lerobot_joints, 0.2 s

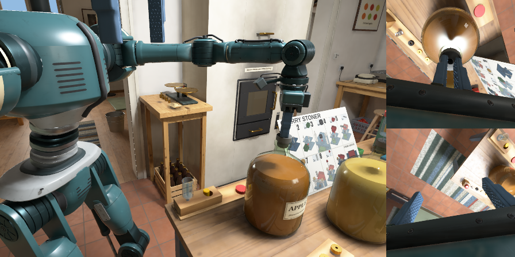R joints 122 46 -81 103 -58 115 -114, 364 -199 551, 0 0 -100, 0 100 0, 110. L joints 91 16 -89 49 90 -92 30, 613 148 306, 0 0 -100, 7 100 0, 13. Torso joints 463. Base. Camera 501 -472 543, -22 90 -37, 97 24 1
{"right_j1.pos": 122.3, "right_j2.pos": 45.9, "right_j3.pos": -80.7, "right_j4.pos": 103.2, "right_j5.pos": -58.2, "right_j6.pos": 114.5, "right_j7.pos": -113.7, "right_grip.pos": 100, "left_j1.pos": 90.9, "left_j2.pos": 16.1, "left_j3.pos": -88.7, "left_j4.pos": 49.4, "left_j5.pos": 89.6, "left_j6.pos": -91.9, "left_j7.pos": 29.6, "left_grip.pos": 12, "t1.pos": 463.4, "forward.pos": 0.0, "left.pos": 0.0, "turn_left.pos": 0.0}

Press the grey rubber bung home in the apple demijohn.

{"right_j1.pos": 122.1, "right_j2.pos": 45.6, "right_j3.pos": -80.9, "right_j4.pos": 102.7, "right_j5.pos": -58.4, "right_j6.pos": 114.6, "right_j7.pos": -114.0, "right_grip.pos": 100, "left_j1.pos": 89.8, "left_j2.pos": 15.6, "left_j3.pos": -89.0, "left_j4.pos": 48.4, "left_j5.pos": 89.2, "left_j6.pos": -91.0, "left_j7.pos": 29.1, "left_grip.pos": 12, "t1.pos": 462.7, "forward.pos": 0.1, "left.pos": 0.0, "turn_left.pos": 0.0}
